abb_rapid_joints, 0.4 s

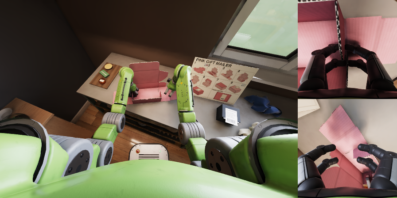R joints -3 -16 69 60 140 124 -9, 542 -162 110, 23 7 -97, -84 51 -17, 49, tips 18 -33 132, 18 31 131, -18 31 131, -18 -31 130. L joints -6 7 39 57 46 -129 -36, 552 143 26, 1 0 -100, -2 100 0, 0, tips 19 -1 137, 18 -15 142, -18 -8 123, -18 9 123. Torso joints 714. Base. Head 0 60. Camera 97 0 743, 50 0 -87, 0 -100 0
T_ROB_R: MoveAbsJ [-2.7,-16.2,69.2,60.3,140.0,124.0,-9.5], vmax, fine, tool0;
T_ROB_R: g_MoveTo 48.6;
T_ROB_R: Set_thumb [18.5,-33.3,132.2];
T_ROB_R: Set_index [18.4,31.3,130.8];
T_ROB_R: Set_middle [-18.4,31.2,130.7];
T_ROB_R: Set_ring [-18.4,-31.0,130.5];
T_ROB_L: MoveAbsJ [-6.5,7.2,39.0,57.0,46.5,-129.0,-35.7], vmax, fine, tool0;
T_ROB_L: g_MoveTo 0.0;
T_ROB_L: Set_thumb [18.7,-0.9,137.2];
T_ROB_L: Set_index [18.4,-15.1,142.2];
T_ROB_L: Set_middle [-18.4,-8.0,123.3];
T_ROB_L: Set_ring [-18.4,8.7,123.0];
Set_torso [713.5];
Set_base [0.0,0.0,0.0];
Set_head [0.1,60.1];

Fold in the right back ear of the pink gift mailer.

T_ROB_R: MoveAbsJ [4.6,-4.6,60.8,45.7,159.7,101.7,-35.0], vmax, fine, tool0;
T_ROB_R: g_MoveTo 45.9;
T_ROB_R: Set_thumb [18.5,-30.6,130.4];
T_ROB_R: Set_index [18.4,30.2,130.8];
T_ROB_R: Set_middle [-18.4,31.1,129.7];
T_ROB_R: Set_ring [-18.4,-30.7,130.2];
T_ROB_L: MoveAbsJ [-6.5,8.8,36.1,58.0,46.7,-129.5,-35.5], vmax, fine, tool0;
T_ROB_L: Set_thumb [18.9,-8.8,130.6];
T_ROB_L: Set_index [18.4,-2.3,136.6];
T_ROB_L: Set_middle [-18.4,0.8,119.1];
T_ROB_L: Set_ring [-18.4,-0.8,118.3];
Set_torso [712.3];
Set_base [0.1,0.1,0.0];
